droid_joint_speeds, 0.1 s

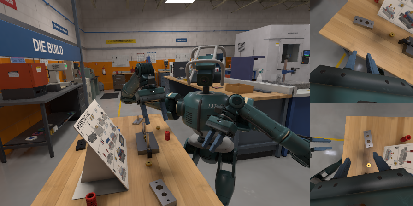R joints 112 28 -74 82 -73 92 2, 500 -57 232, 23 39 -89, 86 -52 -1, 68. L joints 73 45 -43 135 -107 98 47, 408 121 117, 56 -33 -76, -51 -86 -1, 29. Torso joints 266. Base. Camera 1029 275 445, -82 -52 -23, -53 85 -4

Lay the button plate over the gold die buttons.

[-0.06, -0.07, -0.04, -0.08, -0.06, -0.06, -0.05, 0.38, 0.00, 0.00, 0.00, -0.01, 0.00, 0.00, 0.00, 0.74, 0.000, 0.001, -0.002, 0.01]
